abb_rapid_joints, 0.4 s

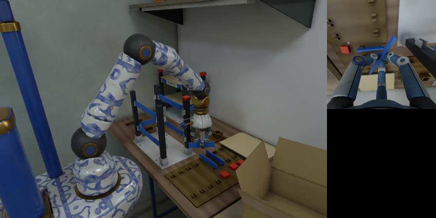R joints 12 31 13 103 -9 46 -50, 521 -19 94, 1 0 -100, 58 81 1, 2, tips 0 -10 147, 7 5 146, -7 5 146. Torso joints 575. Base. Camera -59 -692 649, 47 79 -40, 84 -53 -7
MoveAbsJ [12.2,30.5,12.6,103.5,-8.7,46.5,-49.6], vmax, fine, tool0;
g_MoveTo 1.7;
Set_thumb [0.0,-10.4,147.4];
Set_index [6.6,4.7,146.1];
Set_middle [-6.6,4.6,146.3];
Set_torso [575.1];
Set_base [0.0,0.0,0.0];

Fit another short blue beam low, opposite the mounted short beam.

MoveAbsJ [17.8,22.5,21.0,114.0,-11.1,45.3,-74.2], vmax, fine, tool0;
g_MoveTo 0.7;
Set_thumb [0.0,5.3,138.8];
Set_index [-8.3,-5.3,136.1];
Set_middle [8.5,-5.3,136.3];
Set_base [-0.1,0.1,0.0];
